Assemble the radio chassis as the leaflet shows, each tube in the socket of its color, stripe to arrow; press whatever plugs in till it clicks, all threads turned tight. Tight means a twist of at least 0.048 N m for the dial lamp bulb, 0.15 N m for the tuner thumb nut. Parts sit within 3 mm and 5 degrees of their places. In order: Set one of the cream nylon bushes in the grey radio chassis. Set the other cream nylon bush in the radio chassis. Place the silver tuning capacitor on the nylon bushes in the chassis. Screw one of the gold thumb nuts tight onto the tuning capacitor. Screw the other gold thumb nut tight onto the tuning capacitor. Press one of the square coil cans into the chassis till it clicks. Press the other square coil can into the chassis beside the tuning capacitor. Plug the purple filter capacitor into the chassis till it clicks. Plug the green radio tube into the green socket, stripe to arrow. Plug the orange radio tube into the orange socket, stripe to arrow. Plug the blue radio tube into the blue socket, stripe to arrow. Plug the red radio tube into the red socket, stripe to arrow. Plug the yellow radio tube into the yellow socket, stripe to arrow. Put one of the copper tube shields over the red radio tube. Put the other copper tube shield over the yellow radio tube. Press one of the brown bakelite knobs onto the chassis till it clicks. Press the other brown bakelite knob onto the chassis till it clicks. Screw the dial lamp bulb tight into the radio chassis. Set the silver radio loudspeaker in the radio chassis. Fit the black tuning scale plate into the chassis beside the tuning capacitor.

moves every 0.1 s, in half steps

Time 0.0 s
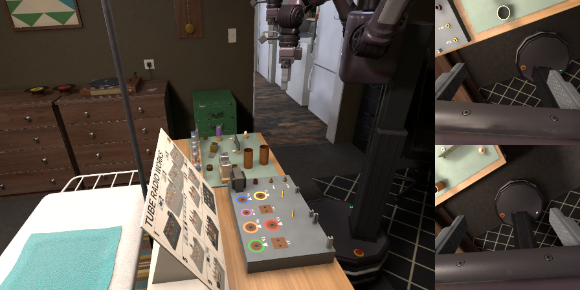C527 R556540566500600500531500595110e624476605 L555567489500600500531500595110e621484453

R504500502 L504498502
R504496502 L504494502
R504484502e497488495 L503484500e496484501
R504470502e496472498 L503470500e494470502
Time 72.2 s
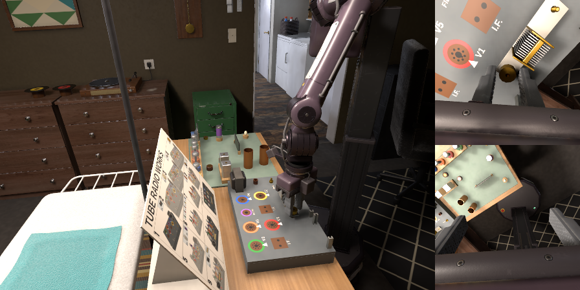C527 R515509559500600500538500593110e585445595 L545633401500600500575500566030e577497419

L501498502500386500500e519516496
L501498502500386500500
L503498500500386500500
L504498499500386500500e522522497
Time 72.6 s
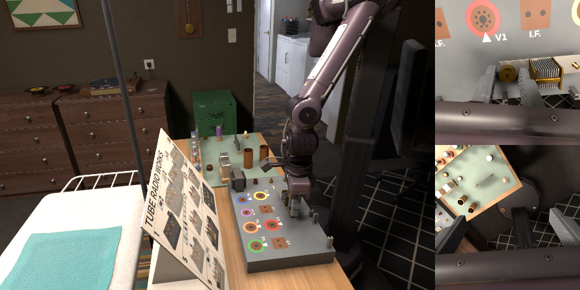C527 R515509559500600500538500593110e585446594 L545633401500600500508500600030e582499418

L503498500500386500500
L503496500500386500500
L502498503500388500500
L502498503500388500500e529532499
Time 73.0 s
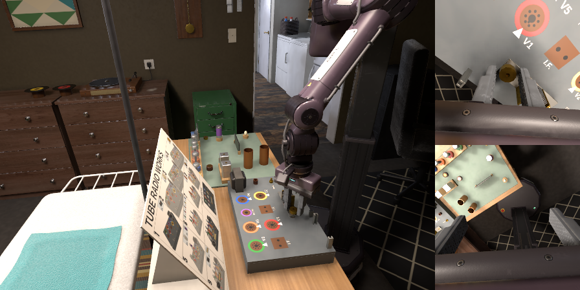C527 R515509559500600500538500593110e585445595 L545633401500600500422500563030e589504418

L501498502500386500500
L503498500500412500497
L503498500500458500500
hold
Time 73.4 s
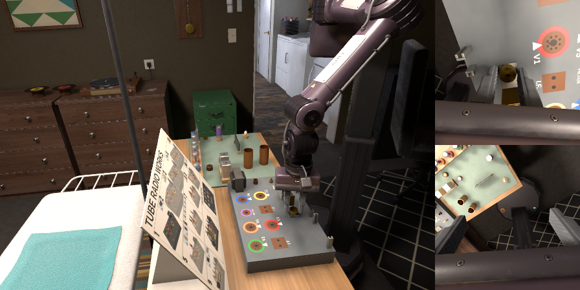C527 R515509559500600500538500593110e585446594 L545633401500600500401500516027e594509418

L503498500500500500497
hold
L503498500500502500497
hold
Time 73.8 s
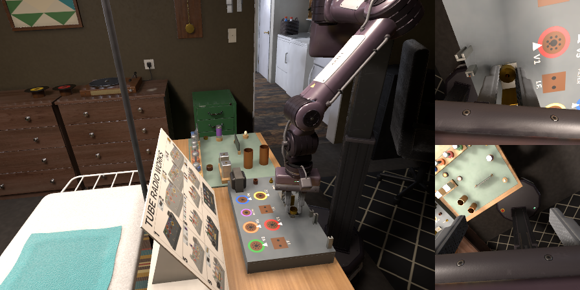C527 R515509559500600500538500593110e585446594 L545633401500600500401500516021e594509418

L501498502500500500497
hold
L501498502498500501497
L501496502498526501500
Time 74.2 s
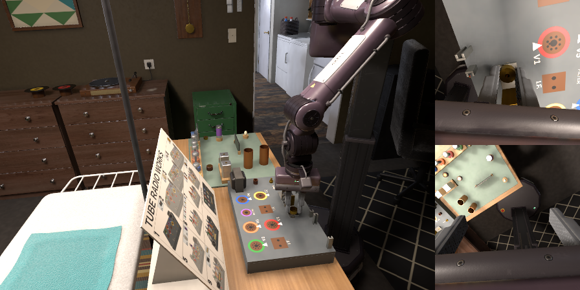C527 R515509559500600500538500593110e585446594 L545633401500600500402500519021e594509418

L503496500500570500500
L503496500500602500500
L503498500500612500500e467476499
L503498500500612500500
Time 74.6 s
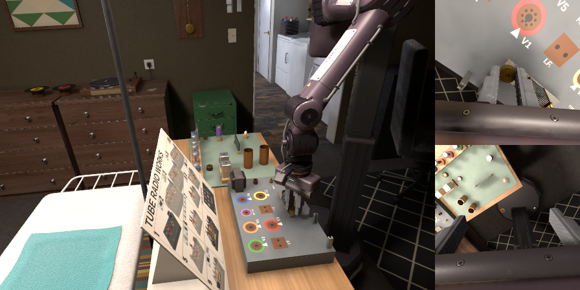C527 R515510559500600500538500593110e585446594 L545633401500600500441500581021e589504418

L503498500500612500500
L504498502500612500500
L504498502500612500500
L503498500500588500500e480490502
